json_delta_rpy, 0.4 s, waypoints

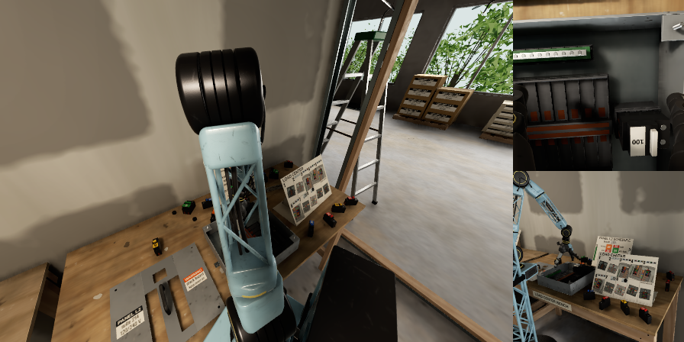R 373 -252 142, 13 23 -97, 89 -46 1, 152, tips 0 -93 176, 30 125 157, 0 91 178, -30 124 157. Base. Camera -12 128 835, 44 -70 -56, -84 -53 0

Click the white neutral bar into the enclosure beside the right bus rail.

{"arm": {"position": {"x": 15.6, "y": -152.3, "z": -3.5}, "rotation": {"roll": -7.6, "pitch": 3.7, "yaw": -26.8}, "thumb": {"thumb_x": 0.0, "thumb_y": 0.6, "thumb_z": 0.3}, "index": {"index_x": 0.0, "index_y": -0.5, "index_z": 0.5}, "middle": {"middle_x": 0.0, "middle_y": -0.8, "middle_z": 0.4}, "ring": {"ring_x": 0.0, "ring_y": -0.3, "ring_z": 0.6}}}
